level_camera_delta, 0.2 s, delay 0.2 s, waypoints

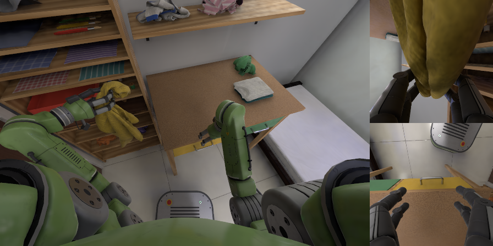R 140 604 299, -4 99 14, -96 1 -29, 100, tips 18 -58 147, 18 58 147, -18 57 147, -18 -58 147. L -299 386 377, 49 28 82, -86 0 51, 2, tips 19 9 145, 18 -9 146, -18 -8 146, -18 9 147. Base. Head 0 57. Camera 1521, 0 84 54, 100 0 0

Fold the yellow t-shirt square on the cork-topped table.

R500500500501500501501t500501500i500500500m500500500r500500500 L532397534503501498498t500477487i500534479m500535477r500465476 B500500500
